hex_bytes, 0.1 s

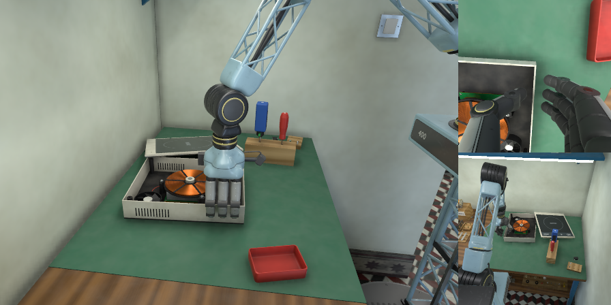R 3 490 705, 1 100 1, -2 1 -100, 30, tips 0 -28 176, 30 26 178, 0 26 178, -30 25 178. Base. Camera 557, 2 43 90, 100 -4 0

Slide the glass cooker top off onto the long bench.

7FF80480A800800800CDB800800800800800800800800800800800800800800800
